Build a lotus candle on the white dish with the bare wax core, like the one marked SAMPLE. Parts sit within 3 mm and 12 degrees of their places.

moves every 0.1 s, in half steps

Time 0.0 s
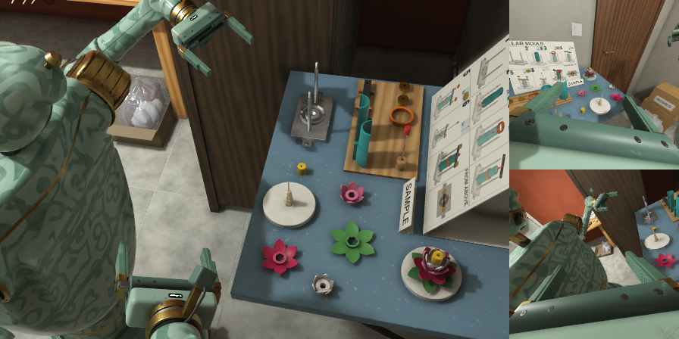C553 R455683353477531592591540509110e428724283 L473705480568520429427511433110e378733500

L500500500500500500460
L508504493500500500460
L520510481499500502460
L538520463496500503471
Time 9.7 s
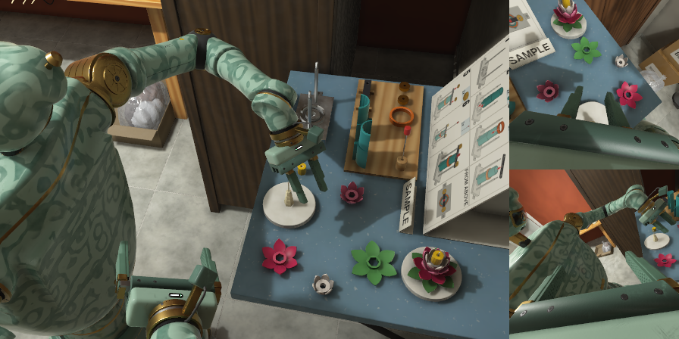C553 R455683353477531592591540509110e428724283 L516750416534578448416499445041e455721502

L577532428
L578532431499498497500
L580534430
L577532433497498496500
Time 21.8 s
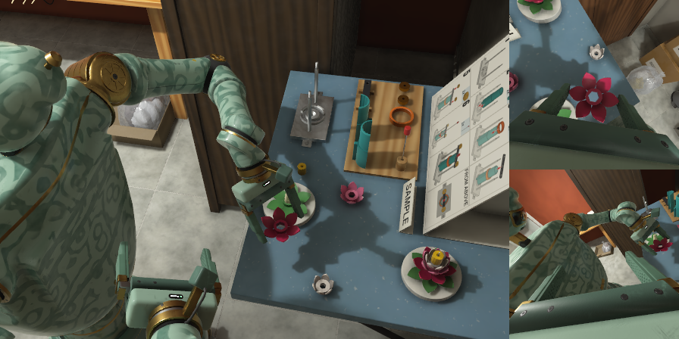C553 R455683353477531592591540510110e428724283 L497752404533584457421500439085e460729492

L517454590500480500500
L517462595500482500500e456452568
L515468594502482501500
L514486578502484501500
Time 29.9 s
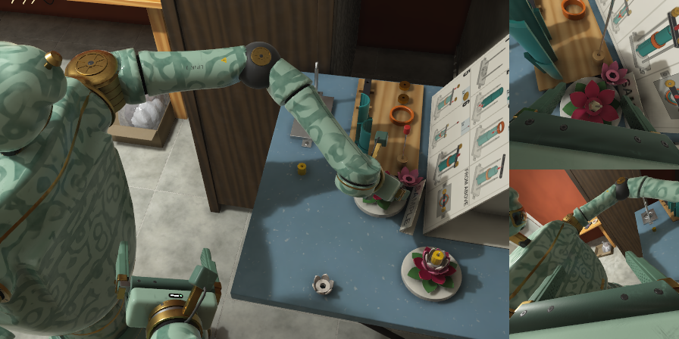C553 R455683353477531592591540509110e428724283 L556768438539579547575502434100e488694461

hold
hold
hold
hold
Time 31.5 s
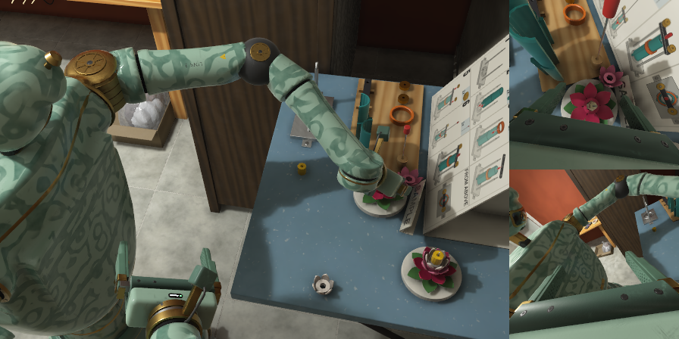C553 R455683353477531592591540510110e428724283 L556763438538580547577501436100e488692461

L494490495491482505500
L494494495488480506500
L494498495488480506500
L493498497491480505500
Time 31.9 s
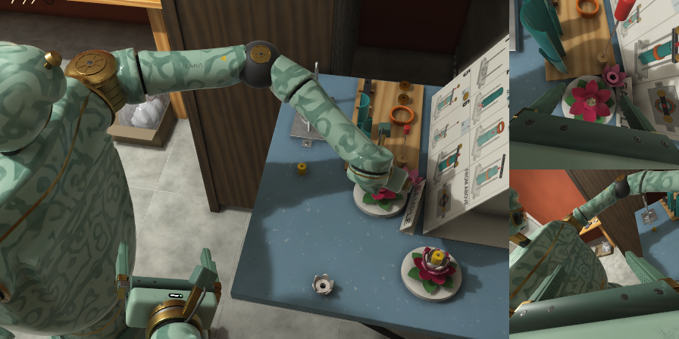C553 R455683353477531592591540510110e428724283 L555762437529584545584500446100e489692459

L494498495491482505500
L494498495491484505460
L495500497494486504460
L496500498495490502460
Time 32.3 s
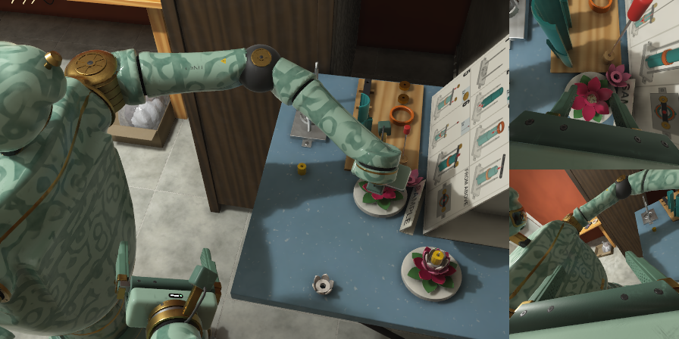C553 R455683353477531592591540509110e428724283 L554762435520588543590500457050e489693457

L496500498497496501470
hold
hold
hold
L500498500
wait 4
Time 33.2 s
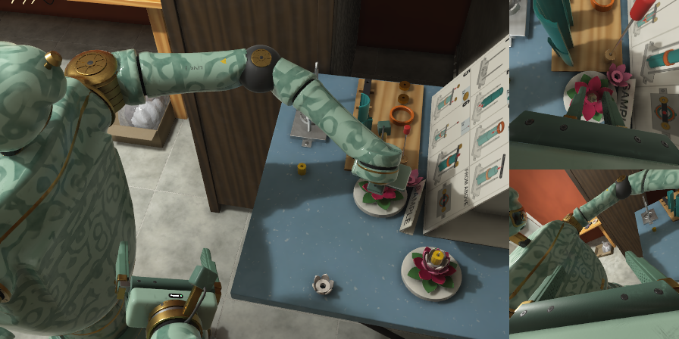C553 R455683353477531592591540510110e428724283 L554762435520588543591500458030e489693456

L500498500500500500470
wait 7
L498498499
hold
hold
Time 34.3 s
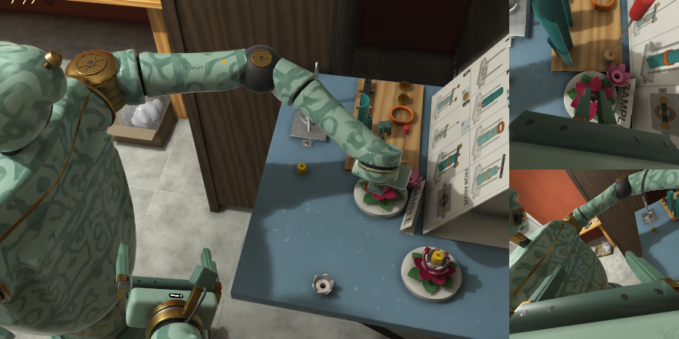C553 R455683353477531592591540510110e428724283 L554762435520588543591500458014e489693456

L486498493
L473496487
L465496485
L465494485500502500500
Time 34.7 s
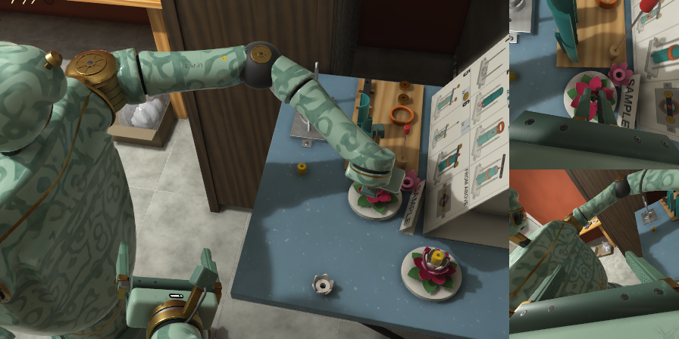C553 R455683353477531592591540510110e428724283 L550762433520588543591500458014e489692459

L464490483500512500500
L465488481500522500500
L461488484500530500500
L457488488499532502500
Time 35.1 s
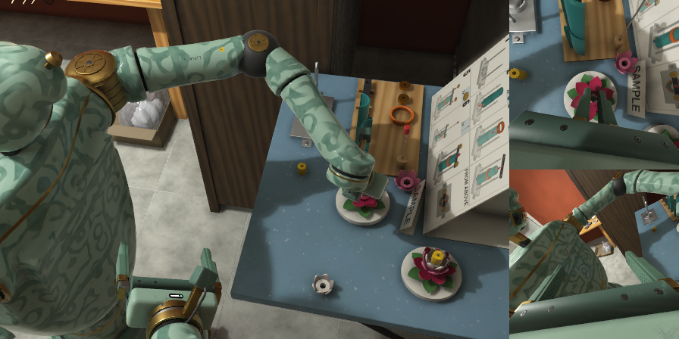C553 R455683353477531592591540510110e428724283 L542760430526588540584500445014e488689465

L460490492499534502500
L464494496499534502500
L465498499500534500500
L462498500500534500500
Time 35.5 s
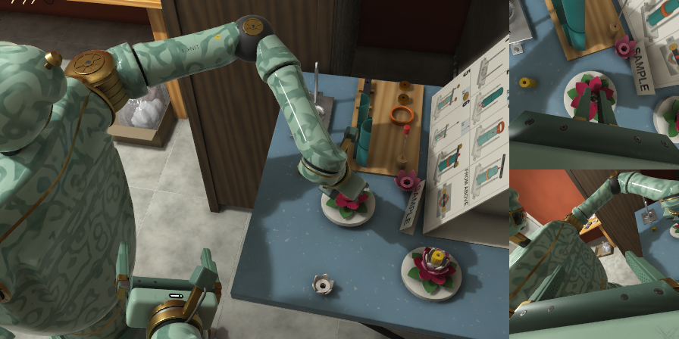C553 R455683353477531592591540510110e428724283 L534759429535588531568500426014e485687474

L461498499502534501500
L461498499502534501500
L461498499500536500500
L460496501499534502500
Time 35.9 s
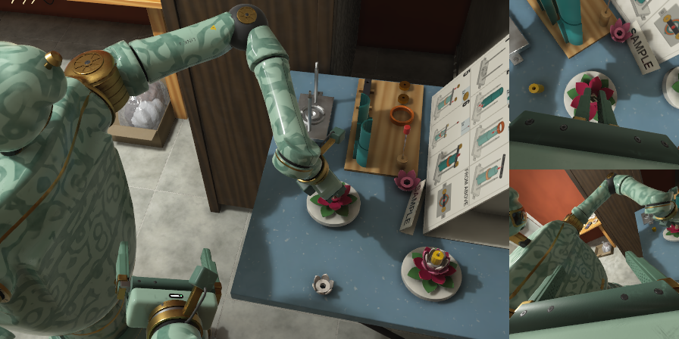C553 R455683353477531592591540510110e428724283 L527760428542588522546500411014e482686482

L460496501500534500500
L461498499500534500500
L459498498500536500500
L458498500500534500500
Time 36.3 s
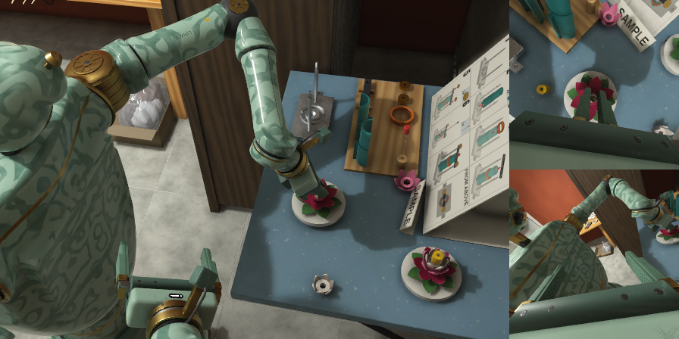C553 R455683353477531592591540510110e428724283 L519759428546588510523500403014e477686489

L458498500500534500500
L458498500502534501500e477496529
L461496499500534500500e475496530
L461496497500534500500e475498530
